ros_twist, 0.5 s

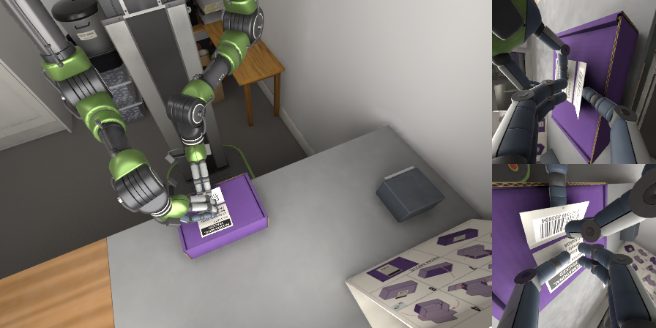R 462 -30 102, 8 69 -72, 9 71 69, 11, tips 0 -14 145, 12 14 147, -12 14 146. L 399 -26 112, 76 -16 -63, -64 0 -77, 21, tips 0 20 146, 12 -18 146, -12 -18 147. Base. Camera 780 5 753, -54 15 -83, 38 92 -8

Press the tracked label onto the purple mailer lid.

right_twist: {linear: {x: 0.000, y: 0.000, z: 0.000}, angular: {x: 0.00, y: 0.00, z: 0.00}}
right_gripper: {position: 0.030}
right_thumb: {thumb_x: 0.000, thumb_y: -0.006, thumb_z: 0.002}
right_index: {index_x: 0.000, index_y: 0.000, index_z: 0.000}
right_middle: {middle_x: 0.000, middle_y: 0.000, middle_z: 0.000}
left_twist: {linear: {x: -0.008, y: 0.000, z: 0.000}, angular: {x: 0.00, y: 0.00, z: 0.00}}
left_gripper: {position: 0.018}
left_thumb: {thumb_x: 0.000, thumb_y: -0.003, thumb_z: -0.002}
left_index: {index_x: 0.000, index_y: 0.000, index_z: 0.000}
left_middle: {middle_x: 0.000, middle_y: 0.000, middle_z: 0.000}
cmd_vel: {linear: {x: 0.000, y: 0.000}, angular: {z: 0.000}}
